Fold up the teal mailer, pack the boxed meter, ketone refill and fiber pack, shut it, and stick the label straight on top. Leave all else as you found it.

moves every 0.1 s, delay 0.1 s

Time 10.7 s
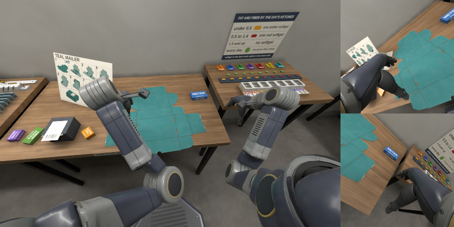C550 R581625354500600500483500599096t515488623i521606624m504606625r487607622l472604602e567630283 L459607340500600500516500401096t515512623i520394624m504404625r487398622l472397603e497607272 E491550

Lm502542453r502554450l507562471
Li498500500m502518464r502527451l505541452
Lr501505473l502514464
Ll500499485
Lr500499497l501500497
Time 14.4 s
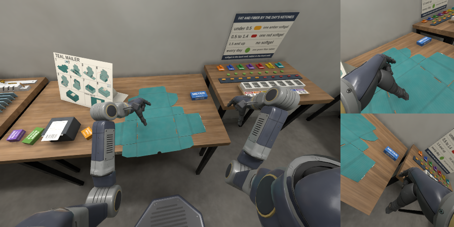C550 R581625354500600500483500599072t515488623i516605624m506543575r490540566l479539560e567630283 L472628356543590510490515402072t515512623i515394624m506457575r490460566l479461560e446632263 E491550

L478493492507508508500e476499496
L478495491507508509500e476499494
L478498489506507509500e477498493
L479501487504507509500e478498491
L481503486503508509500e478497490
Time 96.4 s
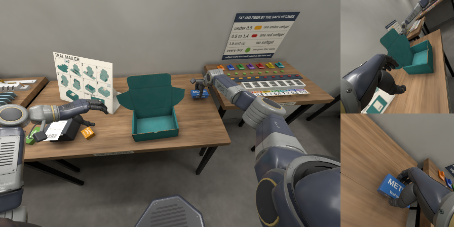C550 R550647418500600500485500599053t516510624i521578625m504578625r487577622l472576609e581584319 L424614338533591526430542443063t515492624i521414625m504415625r488414621l473411609e395613244 E491550

R493480454e537494479
R491486448e534496477
R491488446e529499477
R491489446e525501477
R490489446e521502478
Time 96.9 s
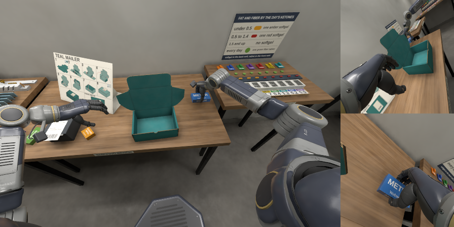C550 R547636398500600500485500599053t516509624i521577625m504577625r488577622l472576609e601582307 L423614338533591527430542443063t515492624i521414625m504415625r488414621l473411609e395614244 E491550

R490489446e518500480
R490489446e516500481
R491489447e514500482
R490489447e511501484
R486489448e507501489
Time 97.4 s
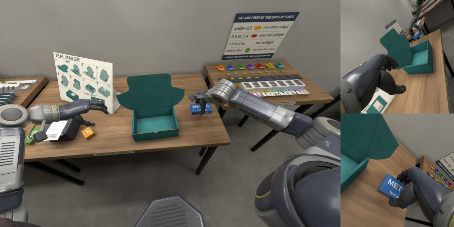C550 R541630366500600500485500599053t516509624i521577625m504577625r488577622l472576609e612582295 L423614338533591526430542443063t515492624i521414625m504415625r488414621l473411609e395614245 E491550

R480490452t498512499r500499500e500501499
R469494464e488502517
R455498482e470503538
R447501496e458504547
R445502502e453504544
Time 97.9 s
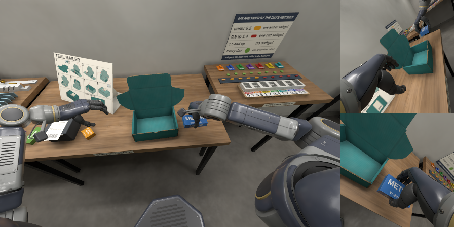C550 R527626345500600500485500599053t515509624i521577625m504577625r488577622l472576609e607584301 L423614338533591527430542443063t515492624i521414625m504415625r488414621l473411609e394614245 E491550

R445501503e449502539
R446501503e448500533
R447501503e448500527
R448501503e449500521
R452502503e453497516
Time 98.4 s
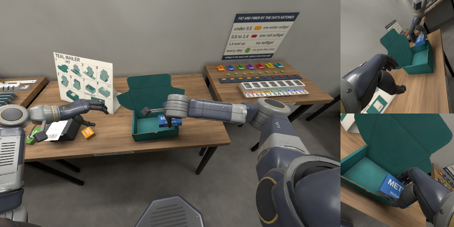C550 R497627347501600499485501599053t514509624i521577625m504577625r488577622l472576609e580585320 L424614338533591527430542443063t515492624i521414625m504415625r488414621l473411609e395614245 E491550

R458501503
R465500502t500513499
R472500501
R482500500
R493500500
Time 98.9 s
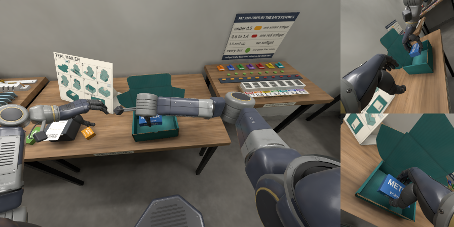C550 R476628348501600499485501599053t515509624i521577625m504577625r488577622l472576609e558584325 L424614338533591526430542443063t515492624i521414625m504415625r488414621l473411609e395614244 E491550

hold
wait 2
R501499499
hold
hold
R502499500
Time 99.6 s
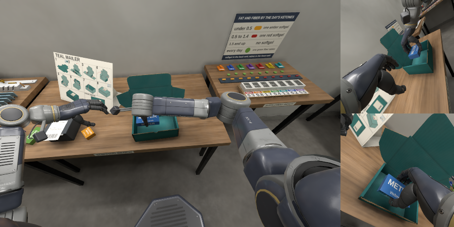C550 R473628349500600500485501599053t515509624i521577625m504577625r488577622l472576609e556584326 L424614338533591527430542443063t515492624i521414625m504415625r488414621l473411609e395614244 E491550

hold
hold
hold
R501511502
R501523504e502509497
R502532505e502512496
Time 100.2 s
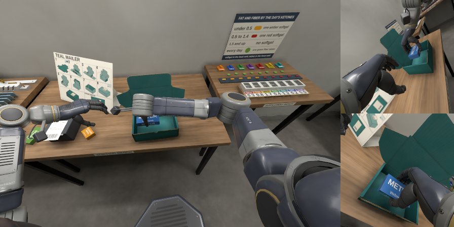C550 R473630349500600500485500599053t515509624i521577625m504577625r488577622l472576609e556585325 L424614338533591527430542443063t515492624i521414625m504415625r488414621l473411609e395614245 E491550

R501536505e501514495
R501535503e500515494
R501529501e499514494
R501522499t501513500m500496499e499510496
R501516499
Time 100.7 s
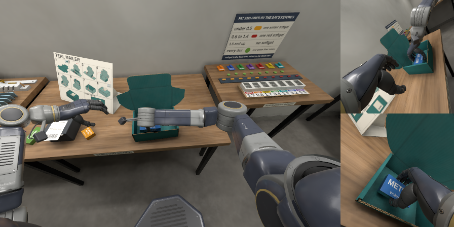C550 R473647352500600499485501599053t515509624i521577625m504577625r488577622l472576609e556592322 L424614338533591527430542443063t515492624i521414625m504415625r488414621l473411609e395614244 E491550

R501507499 L501499499
R501501499
hold
hold
Rt500506500i500497500m500498500r500499500 Lt500508500i500491500m500491500r500491500l500493497
Rt499500500i500499500m500499500r500500501 Lt500513500i500488500m500487500r500489500l500490496
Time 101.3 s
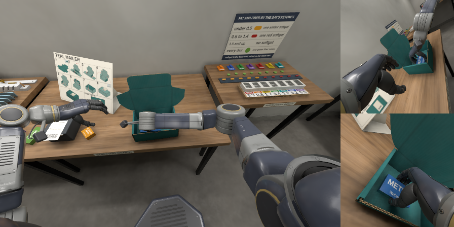C550 R473653352500600500485500599053t515509625i521577625m504577625r488577622l472576609e556594322 L424614338533591527430542443063t515492624i521414625m504415625r488414621l473411609e395614245 E491550

Rt500499500i500501500m500502500r500502500l500502500 Lt500511500i500489500r500490500
Rt500498500i500503500m500503500r500503500l500503500 Li500495500r500495500l500497499
Rt500497500i500504500m500504500r500505499l500505500 Ll500499499
Rt500493500i500510500m500510500r500511500l500511500 Lr500499500
Rt500495500l500511500
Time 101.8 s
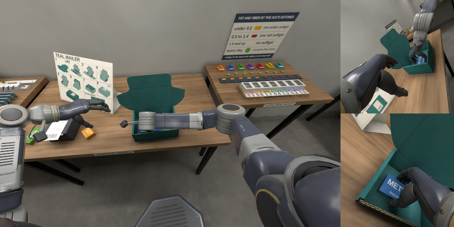C550 R473653352500600500485500599058t515507625i521580625m504580625r488580622l472578609e556594322 L424614338533591527430542443088t515505624i521402625m504402625r487402621l473402606e395614245 E491550

Rt500500499l501507500
R501494498
R501484497l500502499
R502472497
R502462496e502482507
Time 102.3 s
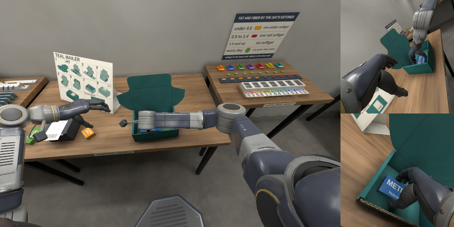C550 R473651351500600500485500599070t516504624i521589625m504589625r488590622l473589609e556593322 L424614338533591527430542443088t515505624i521402625m504402625r487402621l473405607e395614244 E491550

R506456496501498501500l500500501e507480507
R514454496501496501500e518481505
R525460498502492502500l500500501e533484501
R537469500504487503500e551490493
R545477502505484504500e564495483
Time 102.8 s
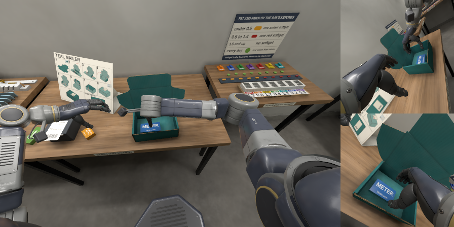C550 R479628350498600502478498598069t515504624i521589625m504589625r488590622l473590609e565584325 L424614338533591527430542443088t515505624i521402625m504402625r487402621l473405607e395614244 E491550

R548480502505483505500e568498473
R548481502505483505500e565498465
R548481503505483505500e560497458
R549483503505483505500e557495451
R549485503505483504500
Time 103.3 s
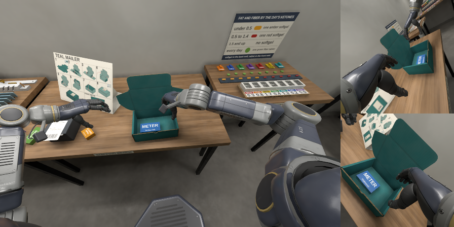C550 R503616352488599509449486585069t515504624i521589625m504589625r488590622l472591608e600581309 L423614338533591527430542443088t515505624i521402625m504402625r487402621l473405607e395614244 E491550

R550488503505483504500
R551492504505483505500
R552496505505483505500
R552499504506483504500
R550500503506483504500
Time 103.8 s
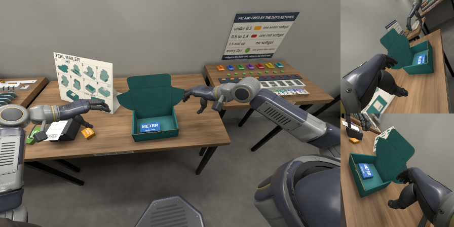C550 R530611355475596513427473563069t515504624i521589625m504589625r488590622l472591608e619582281 L423614338533591527430542443088t515505624i521402625m504402625r487402621l473405607e395614245 E491550

R548500503505483505500
R544500502505484504500e496514494
R538500502504485503500e498504501
R532500502504488502500
R526500501503491502500
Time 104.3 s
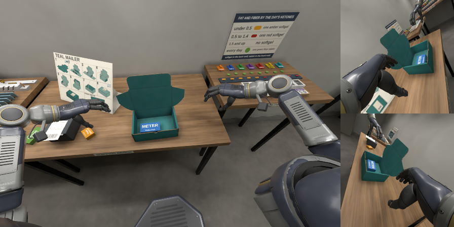C550 R555610357463592513416461536069t515504624i521589625m504589625r488590622l472591608e619593272 L423614338533591526430542443088t515505624i521402625m504402625r487402621l473405607e394614245 E491550

R517500500502494501500
R507500499501497500500
hold
hold
hold
hold
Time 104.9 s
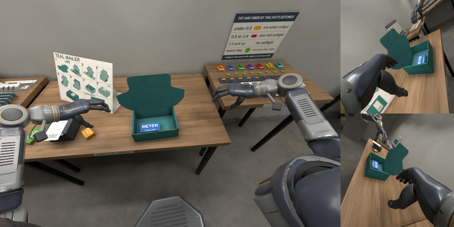C550 R563611357460591513413458527069t515504624i521589625m504589625r488590622l472591608e618593274 L423614338533591527430542443088t515505624i521402625m504402625r487402621l473405607e395614245 E491550

hold
R499500499
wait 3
B501504499
B503514496
B505529492
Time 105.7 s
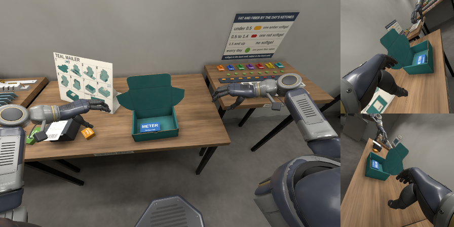C550 R562611357460591513413458527069t515504624i521589625m504589625r488590622l472591608e617593274 L423614338533591527430542443088t515505624i521402625m504402625r487402621l473405607e394614245 E491550

B508542489
B510551487
R496498499 B511555486
B511554486
B510547487
